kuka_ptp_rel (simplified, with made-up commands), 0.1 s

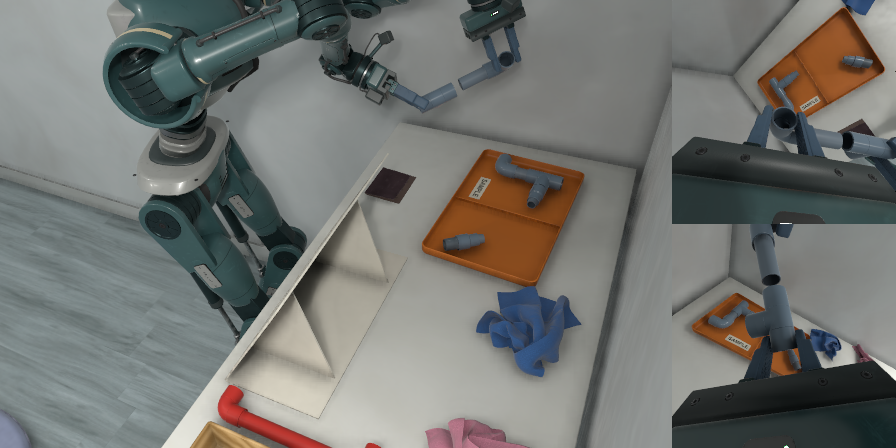R joints 111 -12 -127 102 -130 91 -83, 502 24 1038, 89 -24 -39, 5 -79 60, 32. L joints 82 2 -45 51 43 -96 -38, 667 59 1123, 38 -8 -92, -88 -34 -33, 32. Torso joints 445. Base. Camera 553 -1126 1726, -17 73 -66, 98 16 -7

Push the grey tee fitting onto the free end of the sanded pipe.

R: PTP_REL {A1 0.08, A2 0.04, A3 -0.06, A4 -0.21, A5 -0.12, A6 -0.28, A7 -0.27}
R: GRIP(0.2)
L: PTP_REL {A1 -0.31, A2 0.16, A3 -0.01, A4 0.70, A5 -0.03, A6 -0.21, A7 0.32}
L: GRIP(1.4)
